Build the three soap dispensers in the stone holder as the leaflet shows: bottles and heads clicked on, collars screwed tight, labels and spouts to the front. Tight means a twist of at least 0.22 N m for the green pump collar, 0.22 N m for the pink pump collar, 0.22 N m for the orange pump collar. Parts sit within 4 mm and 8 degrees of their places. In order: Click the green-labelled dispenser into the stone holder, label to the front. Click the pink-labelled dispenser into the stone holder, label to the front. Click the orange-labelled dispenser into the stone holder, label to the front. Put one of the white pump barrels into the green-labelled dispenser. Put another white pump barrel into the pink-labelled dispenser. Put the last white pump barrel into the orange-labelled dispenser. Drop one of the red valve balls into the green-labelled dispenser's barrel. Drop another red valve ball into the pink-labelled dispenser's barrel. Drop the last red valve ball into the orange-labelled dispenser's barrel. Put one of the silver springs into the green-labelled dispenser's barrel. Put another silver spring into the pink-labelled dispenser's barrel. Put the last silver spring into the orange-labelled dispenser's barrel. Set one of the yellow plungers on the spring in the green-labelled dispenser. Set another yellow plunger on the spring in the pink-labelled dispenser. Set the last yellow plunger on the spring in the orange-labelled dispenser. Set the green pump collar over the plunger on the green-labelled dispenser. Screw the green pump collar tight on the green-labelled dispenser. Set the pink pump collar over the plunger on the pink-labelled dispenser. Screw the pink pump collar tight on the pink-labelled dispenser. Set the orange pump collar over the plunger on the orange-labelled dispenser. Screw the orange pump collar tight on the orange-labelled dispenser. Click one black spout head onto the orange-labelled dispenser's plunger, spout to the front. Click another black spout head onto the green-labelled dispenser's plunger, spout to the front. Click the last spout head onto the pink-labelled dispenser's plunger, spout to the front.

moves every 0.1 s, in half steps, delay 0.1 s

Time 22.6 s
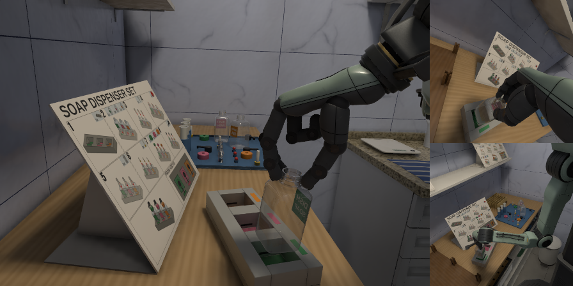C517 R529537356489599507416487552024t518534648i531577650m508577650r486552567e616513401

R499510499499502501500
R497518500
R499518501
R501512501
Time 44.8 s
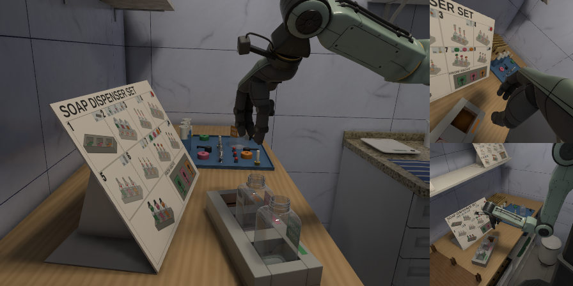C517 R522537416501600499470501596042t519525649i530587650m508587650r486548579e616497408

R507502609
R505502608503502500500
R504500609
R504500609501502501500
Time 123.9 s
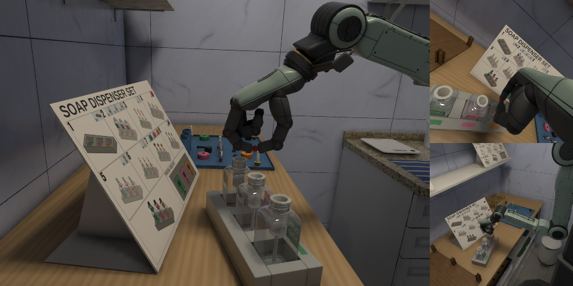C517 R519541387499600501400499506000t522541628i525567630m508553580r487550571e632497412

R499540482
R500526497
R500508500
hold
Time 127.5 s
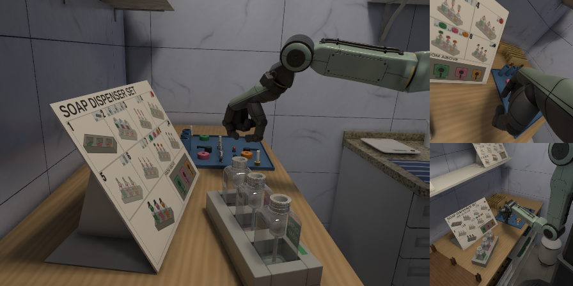C517 R521553453499600499431500572011t522535629i523578631m508552589r487549580e627497408

R501526606503534500500
R503524605503534500500
R501524603503534500500
R501524606503534500500
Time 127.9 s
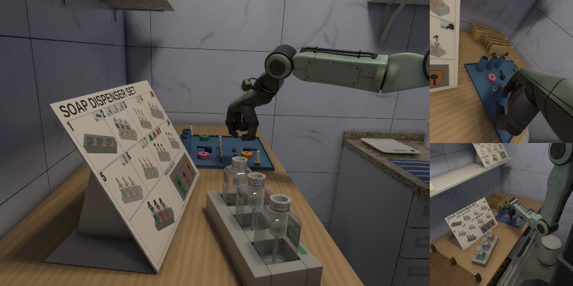C517 R521559476500600499450501587011t522535629i523578631m508552589r487549580e617497413

R501526606501532499500
R503524605501532499500
R501526600503534500500
R502532595503532500500
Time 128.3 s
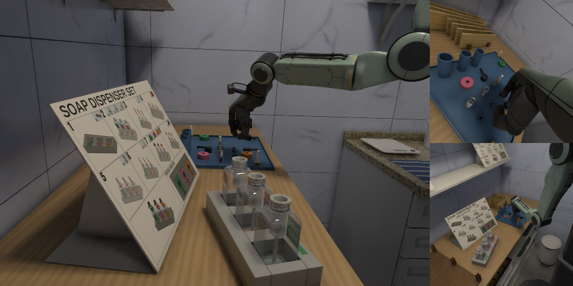C517 R522564499500600499473501596011t522535629i523578631m508552589r487549580e604494423

R502536575501526499500
R500540541501514499500
R500536514503506500500
R500520500
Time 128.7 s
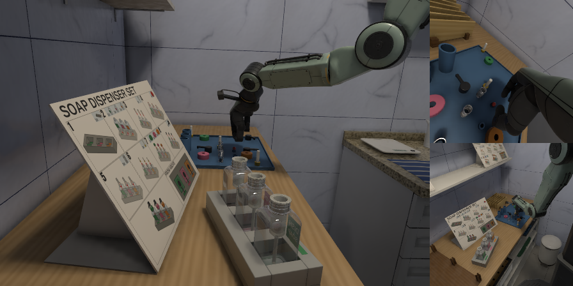C517 R522572515500600499491501600011t522535629i523578631m508552589r487549580e593490434

hold
hold
R500500500
R499506501
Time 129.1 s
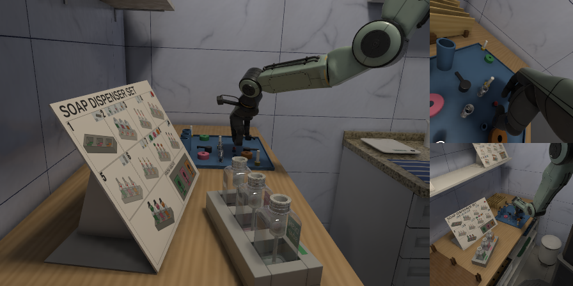C517 R522574515500600500492500600011t522535629i523578631m508552589r487549580e593489434

R497520503
R496528504t500503500i501496500
R500526503t500505500i501494500
R499518501
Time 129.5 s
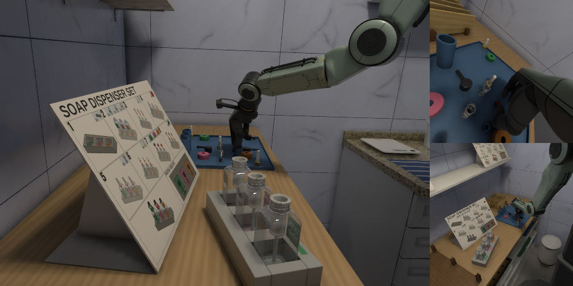C517 R522578515500600500492500600010t522535629i523577631m508552589r487549580e591488436

R500508500i500494500
Ri500494500
R501500499t500496500i501494500
Ri501494500
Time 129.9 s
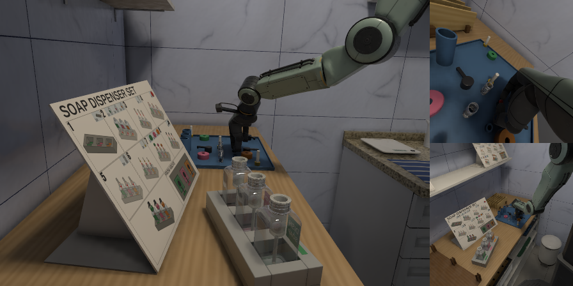C517 R521580515500600500492500600002t522539629i524569631m508552589r487549580e589487437

Rt500501500i500499499
Rt500505499i500498498m500500497r500500497
Rm500500496r500500496
R500500500t500504499i500497499
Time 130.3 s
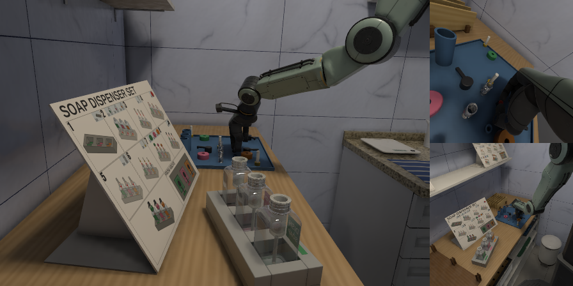C517 R521581515500600500492500600002t522538629i525566631m508552588r487549579e589488437

R500488500m500500496r500500497
R499464499500498500500m500500496r500500497
R499448484500492500500m500500496r500500497
R498448458500480500500i501497498r500501497
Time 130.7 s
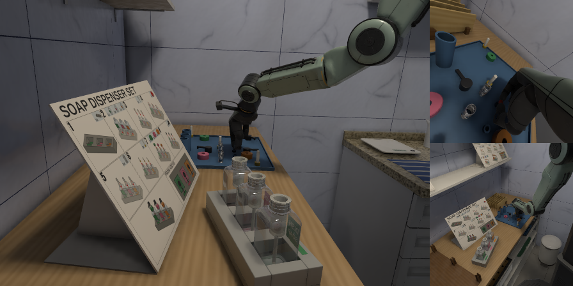C517 R521577515500600500492500600001t522539629i525566631m508553583r487549574e591488435

R496458435500472500500
R494466418500466500500
R491472406499464499500
R493476402499464499500
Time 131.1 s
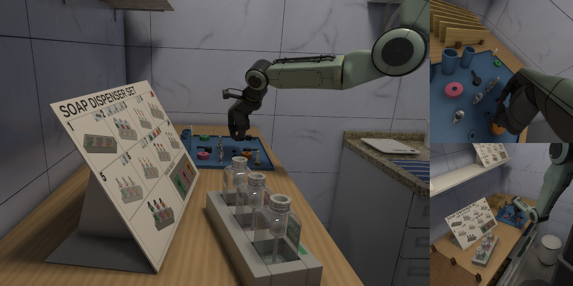C517 R521567503500600501473499596001t522539629i525566630m508552581r487550572e602494425

R493476402500464500500
R493476402499464501500
R493476402497464500500
R493476402497462500500
